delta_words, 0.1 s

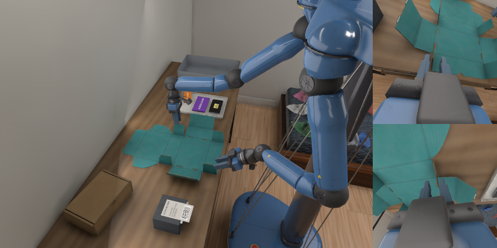R -44 903 1157, 12 99 -10, 26 7 96, 24. L 152 918 850, -78 57 25, 26 -7 96, 27. Base. Camera 1004, 0 63 78, 100 -1 0

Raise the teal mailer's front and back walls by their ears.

R right 0 L right 0 tipaway 0 B500500500
